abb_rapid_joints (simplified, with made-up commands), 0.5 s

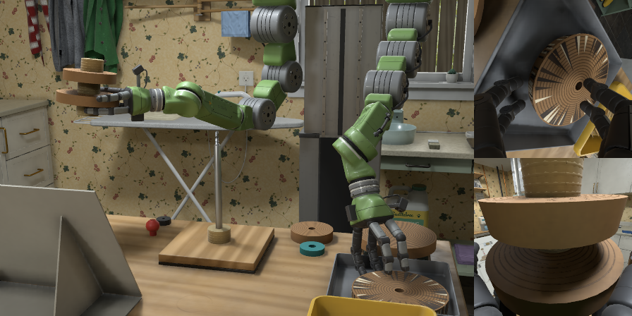R joints 25 -15 57 70 109 39 -46, 587 -566 1198, 59 -81 5, -81 -59 0, 126, tips 18 -99 131, 18 103 128, -18 33 150, -18 -31 150. L joints -11 55 1 24 137 70 32, 770 151 903, 42 27 -87, 73 46 50, 82, tips 19 49 146, 18 -49 147, -18 -49 146, -18 49 146. Torso joints 787. Base. Camera 1856 139 1391, -94 -25 -24, -25 97 -2
T_ROB_R: MoveAbsJ [24.8,-15.0,56.8,69.8,109.3,39.4,-46.1], v10, fine, tool0;
T_ROB_R: g_MoveTo 126.1;
T_ROB_R: Set_thumb [18.3,-98.9,131.2];
T_ROB_R: Set_index [18.4,103.3,128.3];
T_ROB_R: Set_middle [-18.4,32.9,150.1];
T_ROB_R: Set_ring [-18.4,-31.1,150.0];
T_ROB_L: MoveAbsJ [-11.0,55.2,0.8,23.8,137.3,69.6,32.5], v10, fine, tool0;
T_ROB_L: g_MoveTo 81.7;
T_ROB_L: Set_thumb [18.6,49.0,146.3];
T_ROB_L: Set_index [18.4,-48.7,146.5];
T_ROB_L: Set_middle [-18.4,-48.7,146.1];
T_ROB_L: Set_ring [-18.4,48.9,146.4];
Set_torso [786.7];
Set_base [0.0,0.0,0.0];

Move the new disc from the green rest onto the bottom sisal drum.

T_ROB_R: MoveAbsJ [24.8,-15.1,56.9,69.9,109.4,39.5,-46.2], v10, fine, tool0;
T_ROB_R: Set_index [18.4,102.9,128.3];
T_ROB_R: Set_middle [-18.4,22.3,149.2];
T_ROB_R: Set_ring [-18.4,-20.1,148.3];
T_ROB_L: MoveAbsJ [-10.8,50.2,8.1,27.1,137.3,77.2,26.7], v60, fine, tool0;
T_ROB_L: g_MoveTo 81.8;
T_ROB_L: Set_thumb [18.6,49.6,146.5];
T_ROB_L: Set_index [18.4,-48.6,146.6];
T_ROB_L: Set_middle [-18.4,-49.0,146.1];
T_ROB_L: Set_ring [-18.4,48.8,146.5];
